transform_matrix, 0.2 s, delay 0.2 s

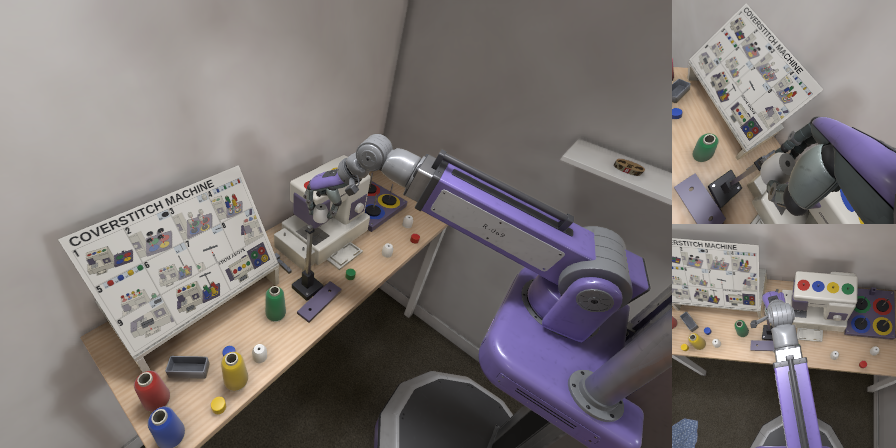R 632 131 324, 0 0 -100, 96 26 0, 30, tips 15 23 122, 25 69 123, 6 68 122, -8 28 65, -17 31 57. Base. Camera 203 705 921, 41 -63 -66, -79 -61 8
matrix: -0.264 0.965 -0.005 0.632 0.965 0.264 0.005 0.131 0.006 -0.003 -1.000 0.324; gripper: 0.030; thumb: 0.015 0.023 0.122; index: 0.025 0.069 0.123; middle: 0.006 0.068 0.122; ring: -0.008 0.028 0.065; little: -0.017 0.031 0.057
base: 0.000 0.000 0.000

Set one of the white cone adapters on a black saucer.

matrix: -0.280 0.960 0.002 0.665 0.960 0.280 -0.002 0.026 -0.003 0.001 -1.000 0.331; gripper: 0.016; thumb: 0.016 0.035 0.119; index: 0.023 0.061 0.122; middle: 0.006 0.063 0.121; ring: -0.008 0.028 0.063; little: -0.016 0.031 0.058
